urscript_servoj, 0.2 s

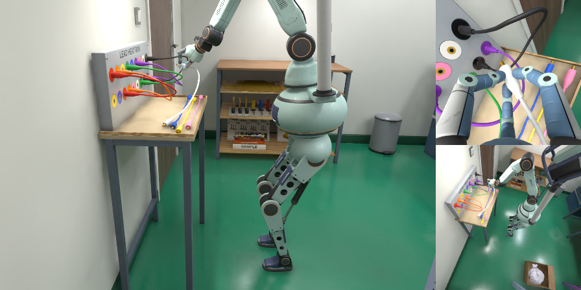R joints 5 18 127 54 -34 128, 524 -166 1018, 63 -51 -58, -67 0 -74, 16, tips 0 -14 143, 16 6 145, -15 6 144. Torso joints 284. Base. Camera 273 1530 1245, 4 -93 -36, -100 -4 1
servoj([0.0960, 0.3158, 2.2122, 0.9368, -0.5853, 2.2371])
rq_move(227)
set_thumb([0.000, -0.014, 0.143])
set_index([0.016, 0.006, 0.145])
set_middle([-0.015, 0.006, 0.144])
set_torso([0.284])
set_base([0.000, 0.000, 0.0000])

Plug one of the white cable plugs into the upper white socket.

servoj([0.1232, 0.3174, 2.1552, 0.7666, -0.5024, 2.1672])
rq_move(253)
set_thumb([0.000, 0.004, 0.133])
set_index([-0.013, -0.007, 0.124])
set_middle([0.013, -0.007, 0.125])
set_base([0.000, 0.000, 0.0001])
